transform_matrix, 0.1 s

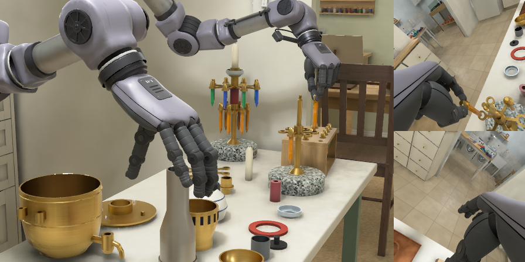R 600 -440 270, 0 0 -100, 100 0 0, 96, tips 15 -12 123, 26 105 124, 5 106 125, -16 106 122, -40 102 103. L 537 424 252, 0 0 -100, -83 55 0, 0, tips 14 -36 124, 21 -56 125, 5 -45 62, -12 -43 56, -28 -40 50. Base. Camera 989 -1107 506, -45 86 -22, 88 47 1
right matrix: 0.000 1.000 0.000 0.600 1.000 0.000 0.000 -0.440 0.000 0.000 -1.000 0.270; gripper: 0.096; thumb: 0.015 -0.012 0.123; index: 0.026 0.105 0.124; middle: 0.005 0.106 0.125; ring: -0.016 0.106 0.122; little: -0.040 0.102 0.103
left matrix: -0.551 -0.835 -0.002 0.537 -0.835 0.550 0.002 0.424 0.000 0.003 -1.000 0.252; gripper: 0.000; thumb: 0.014 -0.036 0.124; index: 0.021 -0.056 0.125; middle: 0.005 -0.045 0.062; ring: -0.012 -0.043 0.056; little: -0.028 -0.040 0.050
base: 0.000 0.000 0.000

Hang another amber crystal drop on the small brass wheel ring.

left matrix: -0.550 -0.835 -0.001 0.537 -0.835 0.550 0.002 0.424 -0.001 0.002 -1.000 0.231; thumb: 0.018 -0.049 0.120; index: 0.020 -0.043 0.119; middle: 0.005 -0.045 0.063; ring: -0.012 -0.042 0.056; little: -0.027 -0.040 0.051
